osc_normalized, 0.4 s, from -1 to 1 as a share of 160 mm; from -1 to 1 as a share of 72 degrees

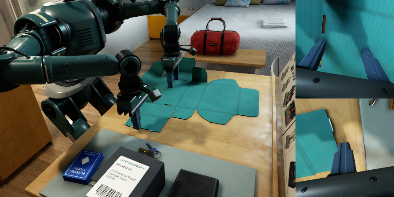R 449 -286 27, 1 1 -100, 0 -100 -1, 0. L 452 60 15, 1 0 -100, 0 -100 0, 68. Base. Camera 743 -763 450, -39 77 -51, 91 41 -8

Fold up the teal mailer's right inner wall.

[0.006, -0.011, -0.086, -0.002, -0.004, 0.002, 0.99, 0.000, 0.000, 0.000, 0.000, 0.000, 0.000, -0.24, 0.000, 0.000, 0.000]
